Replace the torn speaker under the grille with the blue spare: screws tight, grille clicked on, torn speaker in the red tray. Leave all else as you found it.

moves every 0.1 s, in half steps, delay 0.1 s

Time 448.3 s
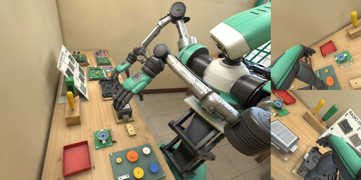C534 R483618452499600500413500450096t515488623i521606624m504606625r487607622l472604602e558511489 L499586356499600500587500550096t515512623i521394624m504394625r487393622l472396602e578560309

hold
R500492500e500490496 L501490502e496516506
R501476502e501472491 L503474501e493534520
R501462502e498456490 L503462501e493536531
R503460501e494452490 L503460501e496530538
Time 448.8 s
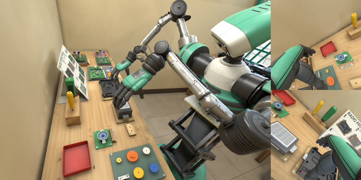C534 R483614452499600500413499450096t515488623i521606624m504606625r487607622l472604602e559509488 L499582356499600500587500550096t515512623i521394624m504394625r487393622l472396602e577564311

R503472501e491462489 L500474500e497532540
Re489480489 L497492499500500500500e496542536
R497502499 L497504499e496534523
hold
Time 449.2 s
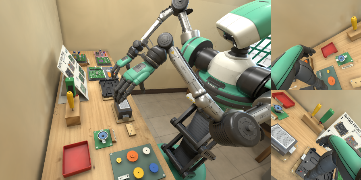C534 R483610452499600500413500450096t515488623i521606624m504606625r487607622l472604602e557500486 L500577356500600500587500550096t515512623i521394624m504394625r487393622l472396602e576571319

hold
hold
hold
Lr500501500
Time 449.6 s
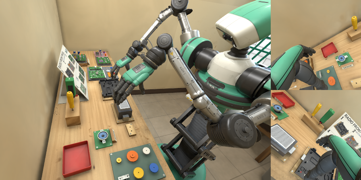C534 R483610452499600500414499450096t515488623i521606624m504606625r487607622l472604602e557501486 L499578356499600500587501550096t515512623i521394624m504394625r487393622l472396602e576573320

Li501500500m501500500r500518501l500505503
Li502500500r501548490l503533506
Li502500500m502500500r502562461l507560489
Lr502542450l507556459
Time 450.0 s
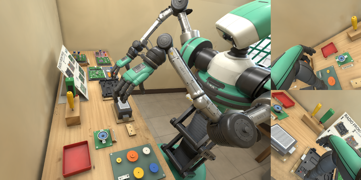C534 R483610452499600500413499450096t515488623i521606624m504606625r487607622l472604602e557501486 L499578356499600500587501550096t515512623i523395624m505394625r488431617l474419609e576573320

Lr501515463l502527455
Lr501502482l501504474
Lr500500493
Lr500500495l501500498
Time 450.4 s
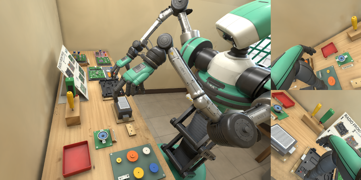C534 R483610452499600500413499450096t515488623i521606624m504606625r487607622l472604602e557501486 L499578356499600500587501550096t515512623i523394624m506394625r490460569l478461564e576573320

Rr500499500 Lr500500498
Ri501500500m501500500r500482501l500495503 Ll500500498
Ri502500500r501452490l503467506 Ll500500498
Ri502500500m502500500r502439461l507440489
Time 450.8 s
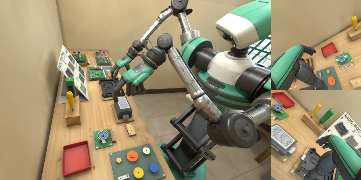C534 R483610452499600500413499450096t515488623i522605624m504606625r488594623l472600605e557501486 L499578356499600500587501550096t515512623i523394624m506394625r490460566l479461562e576573320

Rr502458450l507444459 Ll500500498
Rl502473455
Rr501498482l501496474
hold
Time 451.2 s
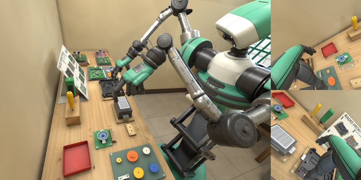C534 R483610452499600500413499450096t515488623i523606624m506606625r490540573l478538566e557501486 L499578356499600500587501550096t515512623i523394624m506394625r490460566l478461559e576573320

Rt500502501i500495501m500498500r500500495l501500496 L502500499t500498501i500505501m500502500
Rt500507501i500489501m500492500 L514514498t500493501i500511501m500508500e509506485
Rt500511501i500486501m500488500 L531530496t500489501i501513501m500512500e521508467
Rt500513501i501488500m500488500 L546548492t500488501i501505500m500512500e534508447
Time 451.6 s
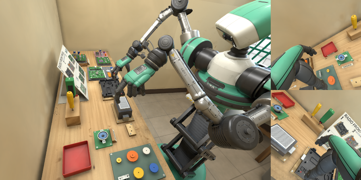C534 R483610452499600500413499450091t515493624i523596626m506601625r490540566l479539561e557501486 L501580356499600500587501550091t515507624i523403626m506399625r490460566l478461559e577573318

Rt500511500i501496500m500489500 L561564490t500495500i500504500m500505500e545506436
Rt500505500i500497500m500495500 L569572489500498500500i499500500m501500500e550520443
Rt500501500i500499500m501500500 L570570491t500492500i500505500m500504500r500500499e551534455
Rt500507500i500495500m500497500r500500499l500500499 L568572492500500500500t500498500i500501500m500502500r500499500
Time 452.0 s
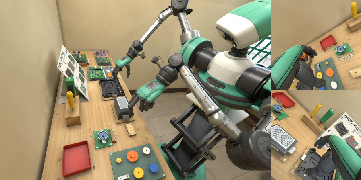C534 R483610452499600500414499450069t515504624i524588626m506589625r490540566l479539560e557501486 L515594354498600500586502550077t515499624i523408626m507407625r490460566l478461559e586576306

Rt500502500i500499500m500498500r500500501 L568572492t500493500i500503500m500504500r500500499
Rt500507500i500497500m500496500r500500499 L566568492t500502500i500499500m500499500r500500501
Rt500498500i500502500m500499500r500500501 L562562492m500499500
L547548494m500499500
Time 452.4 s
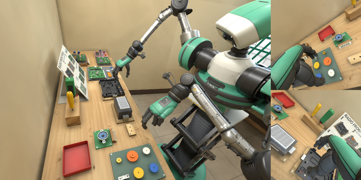C534 R483610452499600500414499450061t515509625i524585626m506587625r490540566l479539559e557501486 L529609352498600500587502550070t515495625i524410626m506410625r490460566l478461559e598585299

Ri500502500m500501500 L529532497
L513516499
L504504500r500500499
hold
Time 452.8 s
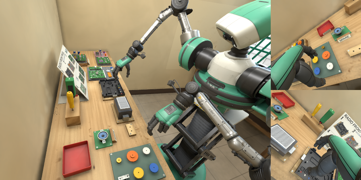C534 R483610452499600500413499450066t515506625i524587626m506587625r490540566l479539559e557501486 L535616352498600500587502550072t515497625i524410626m506409625r490460567l478461559e604589296

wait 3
R495500498499500503500
R491502495498500505500
R486504493494502507500
R483504490493502509500
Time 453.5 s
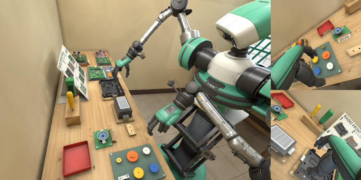C534 R482610451497600499414497450066t515506625i524587626m506587625r490540566l479539559e557502487 L535615352499600500587501550073t515497625i524410626m506409625r490460566l478461559e604589296

R479506487494502511500
R475506482493504514500
R471508477491504515500
R470510474492504516500e491566551
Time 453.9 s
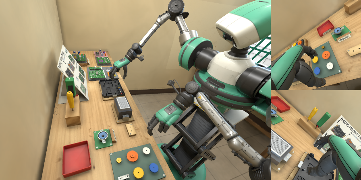C534 R477611448489599494413488452066t515506625i524587626m506587625r490540566l479539559e555509495 L535615352499600500587501550073t515497625i524410626m506409625r490460566l478461559e604589296

R470510469490506517500e490578554
R470510463489506515500e485584547
R471508456491508515500e479590539
R472510449492508512500e476600531
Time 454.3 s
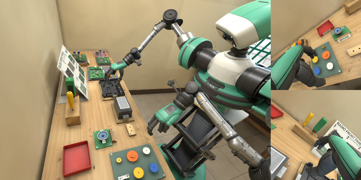C534 R470613441477597487413474457066t515506625i524587626m506587625r490540566l479539559e552524505 L535615352499600500587501550073t515497625i524410626m506409625r490460566l478461559e604589296

R476508441492508512500e474604521
R480508435493506509500e471608510
R484504429495506509500
R488502423496506506500
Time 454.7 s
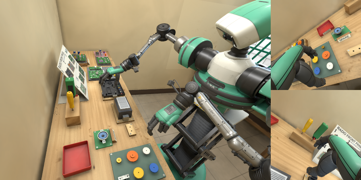C534 R464615429469594484414465464066t515506625i524587626m506587625r490540566l479539559e546547510 L535616352499600500587501550073t515497625i524410626m506409625r490460566l478461559e604589296

R494500418
R503498412500502500500e461598458
R508492410
R514486408501498497500
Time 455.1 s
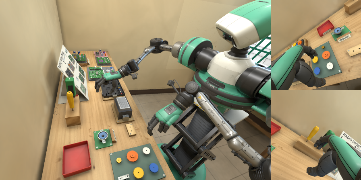C534 R462616412467593483413463468066t515506625i524587626m506587625r490540566l479539559e538569503 L535615352499600499587501550073t515497625i524410626m506409625r490460566l478461559e604589296

R521484409502496495500
R528480411502494495500e470564426
R532476415503492497500e475558424
R536474420505492496500e478546425
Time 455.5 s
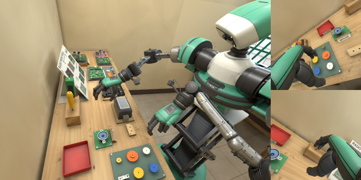C534 R467612392470594484413466465066t515506625i524587626m506587625r490540566l479539559e530585489 L535615352499600499587501550073t515497625i524410626m506409625r490460566l478461559e604589297

R537474426505492496500e479534429
R536472435505490496500e483526433
R536476444505490496500e486522441
R533476454504492498500e489514448
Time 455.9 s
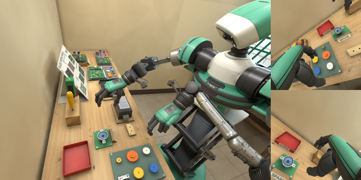C534 R475607375475596486414471458066t515506625i524587626m506587625r490540566l479539559e526593473 L535616352499600499587501550073t515497625i524410626m506409625r490460566l478461559e604589297

R528480463504492498500e493510457
R523482471502494499500e495506467
R516490481501496497500e497504477
R509494490e499502487
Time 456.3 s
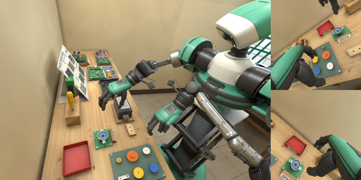C534 R481603367477596487416473453066t515506625i524587626m506587625r490540566l479539559e524596463 L535615352499600500587501550073t515497625i524410626m506409625r490460566l478461559e604589297

Re500502496
hold
hold
hold
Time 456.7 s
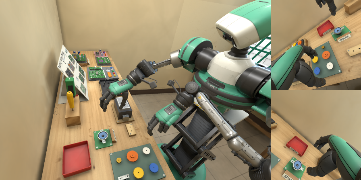C534 R482602365478597487416474452066t515506625i524587626m506587625r490540566l479539559e524596461 L535616352499600500587501550073t515497625i524410626m506409625r490460566l478461559e604589296

B500496499
B502487495
B503475490
B504462485
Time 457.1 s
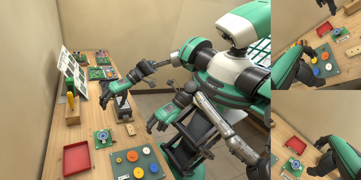C534 R480602369477597488416474452066t515506625i524587626m506587625r490540566l479539559e523596464 L533615354498600500587501549073t515497625i524410626m506409625r490460566l478461559e602589298

B505452481
B507446479
B507443478
B506443478
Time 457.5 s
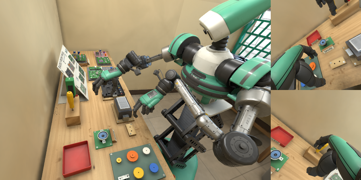C534 R465602396477597488413474458066t515506625i524587626m506587625r490540566l479539559e515596485 L517615378499600500590501544073t515497625i524410626m506409625r490460566l478461559e585589316

B506445478
B505451480
B504459484
B503469488
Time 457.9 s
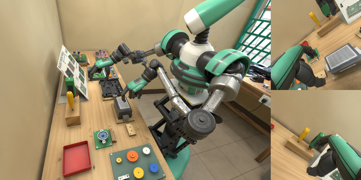C534 R451602425477597489411474463066t515506625i524587626m506587625r490540566l479539559e506596511 L502616404499600499592501538073t515497625i524410626m506409625r490460566l478461559e565589338

B503481492
hold
hold
hold
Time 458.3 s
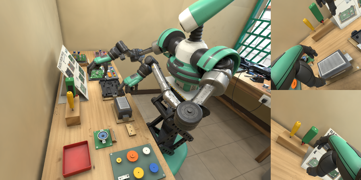C534 R447602434476597490410474465066t515506625i524587626m506587625r490540566l479539559e503596522 L497616412499600499593501536073t515497625i524410626m506409625r490460566l478461559e558589347

hold
hold
hold
hold
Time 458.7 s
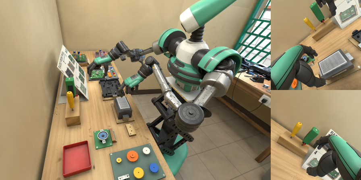C534 R447602433476597490410474465066t515506625i524587626m506587625r490540566l479539559e504596521 L498615411499600500593501536073t515497625i524410626m506409625r490460566l478461559e558589346

hold
R498518494496492506500 L493516505
R493538492493482509500 L481532512500502500500
R488550492490476513500 L473546520
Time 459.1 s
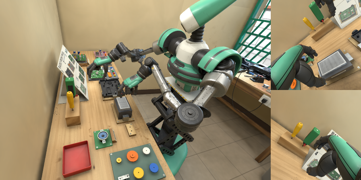C534 R447605432474596488412471461066t515506625i524587626m506587625r490540566l479539559e504597523 L497618412499600500593501536073t515497625i524410626m506409625r490460566l478461559e558590347

R488554492488474513500 L470554521
R487556490488474513500 L476550516
R487556488487474516500 L486540508501502502500
R488556487487474516500 L494534502
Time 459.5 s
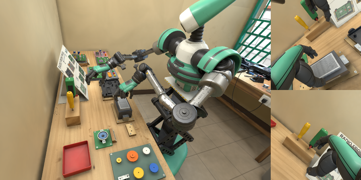C534 R443616429468591475425459448066t515506625i524587626m506587625r490540566l479539559e510600530 L491629416499600500594501535073t515497625i524410626m506409625r490460566l478461559e557594351

R489558489489472515500 L498530501
R485556489489472515500 L501526502
R480554489488474513500 L500522500e502502499
R476544488491482510500 L500514500
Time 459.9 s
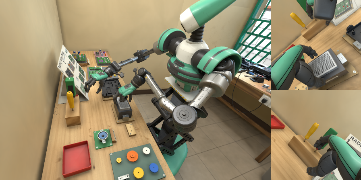C534 R440629426464585461442447438066t515506625i524587626m506587625r490540566l479539559e514601534 L491635416499600500594501535073t515497625i524410626m506409625r490460566l478461559e558596352

R471534486494490507500
R472522485
R477514490
R487506495
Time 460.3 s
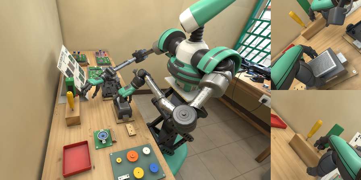C534 R434636424464582455449443436066t515506625i524587626m506587625r490540566l479539559e511600530 L490636416498600500594502535073t515497625i524410626m506409625r490460566l478461559e558596351

hold
hold
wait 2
R492498497 Lt500496500i500504500m500505500
R482498494 L500500500
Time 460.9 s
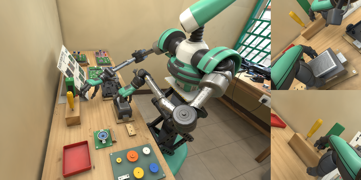C534 R433636423464582455449443436066t515506625i524587626m506587625r490540566l479539559e510600529 L491636416498600500594502535073t515497625i524410626m506409625r490460566l478461559e558596351

R480498493 Lt500496500i500504500m500505500
R480500493 Lt500496500i500504500m500505500
R482500492 Lt500496500i500504500m500505500
R481498495 Lt500496500i500504500m500505500
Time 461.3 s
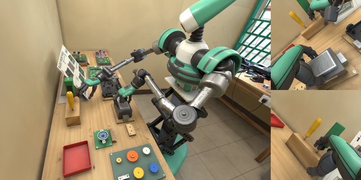C534 R429636422464582455449442436065t515506625i524587626m507586625r490540566l479539559e507598526 L491636416498600500594502535062t515492625i524415626m506415625r490460566l478461559e558596351

R490498496 Lt500496500i500504500m500499500
R494500500m499503500 L500500500t500496500i500499500m500499500
Rm498505500 Lt499496500
Rm498506500 Lt500493499i500505499m500505499
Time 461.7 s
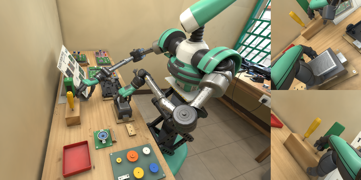C534 R427636421464581455449442436064t515506625i524587626m508584625r490540566l479539559e506597525 L491636416498600500594502535057t515488625i524416626m506416626r490460566l478461559e558596351

Lt501477496i499514498m500513497r500499498l501499498
Rm497507501 Lt503463490i498521497m499520495r500500497
Lt503459488i498522497m499521495r500500497l501499497
Rm497507501 Lt504458487i498524496m499523494r500500497
Rm497507500 Lr500500497l500500498
Rm496508500 Lr500500497l500500498
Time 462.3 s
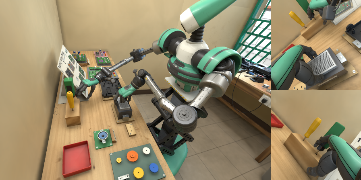C534 R427636421464581455449442436065t515506625i524587626m507585626r490540566l479539559e506597525 L491636416498600500594502535053t515485624i523418625m506418625r490460562l479460556e558596351

R496500502 Lr500500497l500500498
R509494507 L497494499
R522486512501502497500m497508500 L497488499r500499497l500499498
R529472512504506494500m499505499 L500482500
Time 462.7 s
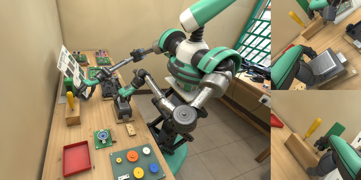C534 R428635421464582455449442436067t515506625i524587626m505589626r490540566l479539559e506598526 L490636416499600500594501535053t515486625i523418625m506418625r490460559l479460554e558596351

R528458510507510491500m502497500e508494519 L500478500
R515444505512516487500m503495500 L502480499t504457486m500521494r500499499l500499499
R502434499515520483500m502495500 L502486499
R498432496518520480500 L500480500
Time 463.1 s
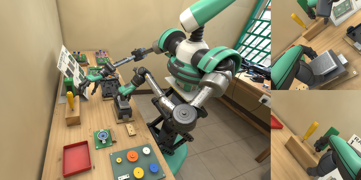C534 R433627424466586462441449438068t515506625i524587626m505590625r490540566l479539559e508597529 L490633416498600500594502535053t515486625i523419625m506419625r490459557l478459552e557595351

R497428497518520480500 L498470501r499499499
R494430496518522482500 L500468500
R491434495518522482500 L502472499
R485440491518522482500 L502484499
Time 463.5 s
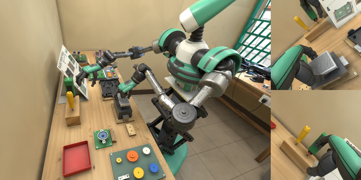C534 R433612423475594478425466443067t515506625i524587626m506588625r490540566l479539559e501592523 L490627416498600500594502535052t515486625i523419625m507419625r490458556l478458551e556593351

R477446486516522481500
R463450478514520481500 L500500500
R448450474512518482500
R440458469510516483500
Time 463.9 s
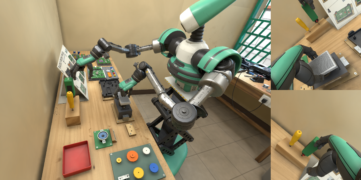C534 R428600421487599492413485454067t515506625i524587626m506588625r490540566l479539559e493584508 L490625416498600500594502535052t515486625i523419625m507419625r490458556l478458551e556593351

R436468466509514485500
R449478471506512489500
R466486481504508494500
R482494494
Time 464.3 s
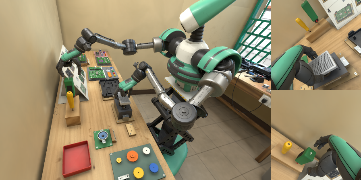C534 R416593414500600499407499462066t515506625i524587626m506588625r490540566l479539559e490571487 L490625416498600500594502535052t515486625i523419625m507419625r490458556l478458551e556593351

L501498502
hold
hold
R497520497500506500500 L482498488
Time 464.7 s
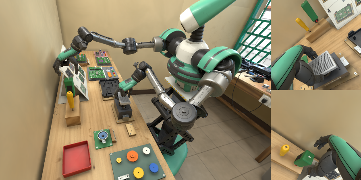C534 R414593414500600500407500464066t515506625i524587626m506588625r490540566l479539559e490568484 L490625416498600500594502535052t515486625i523419625m507419625r490458556l478458551e556593351

R495540493500512500500 L464500476t503458487i499522497m499520495r500499500
R498552494 L446500464e494484492
R499556498e503522507 L432500455t503460488i499521497e491480493
R500558500 L425500449e490482497
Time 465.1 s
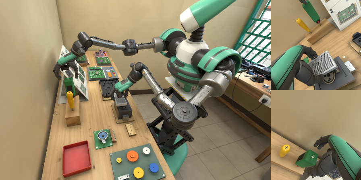C534 R414600413500600500405500469066t515506625i524587626m506588625r490540566l479539559e491571483 L483625411499600500594501535053t515486625i524419626m507419625r490457556l478458551e555591350

R500554500 L425504449
R500548500 L429518453
R500536500 L438536459
R502520499 L456556473
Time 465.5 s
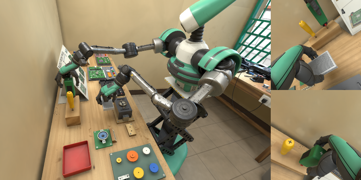C534 R413612413500600500405500469066t515506625i524587626m506588625r490540566l479539559e492576484 L467627400499600500594501535053t515486625i524419626m507419625r490457556l478458551e553588351

L476572484
L491578495e506522510
L500578500e506522510
R500500500r500500499 L502564499
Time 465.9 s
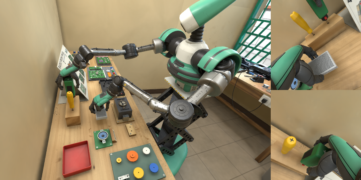C534 R413614413500600500405500469066t515506625i524587626m506588625r490540566l479539559e492577484 L460641396499600500594501535053t515486625i524419626m507419625r490457556l478458551e553592354

L503548501
L501532502
L501522502
L500516500
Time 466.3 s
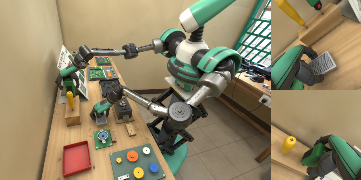C534 R413615413500600500405500469066t515506625i524587626m506588625r490540566l479539559e492577484 L460653396498600500594502535053t515486625i524419626m507419625r490457556l478458551e554596356

L500514500
L502514499
Rr500501500
hold
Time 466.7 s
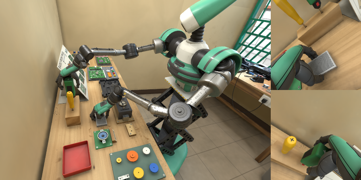C534 R414614413500600500405500469066t515506625i524587626m506588625r490540566l479539559e492577484 L460654396497600500594502535053t515486625i524419626m507419625r490457556l478458551e554597356

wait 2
Rr500500501
hold
R496500500
Lt504461488m499519495
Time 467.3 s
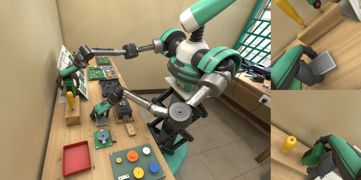C534 R414614413500600500405500469066t515506625i524587626m506588625r490541566l479539559e492577484 L460654396498600500594502535053t515486625i524419626m507419625r490457556l478458551e554597356

Rr500499500
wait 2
Rt500504500i500496500m500495500 L502506499t502479497i499510499m499510498
L502500499t500500501i500500501m500501500
Rt500504500i500496500m500495500 Lt500501500i500499500m500499500
Rt500504500i500496500m500495500 Lt500501500i500499500m500499500
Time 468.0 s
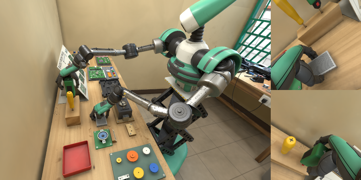C534 R413614413500600500405500469060t515509625i524584626m506584625r490540566l479539559e492577484 L460654396498600500594502535055t515488625i524418626m506418625r490457556l478458551e554597356

Rt500504500i500495500m500495500 L503500501t500501499i500498499m500498500
Rt500504500i500495500m500495500 Lt500502500i500497500m500497500
Rt500504500i500495500m500495500 Lt500509499i500492500m500492500r500502503l501502502
Rt500504500i500495500m500495500 Lt500509500i500491500m500491500r500501503l500501503
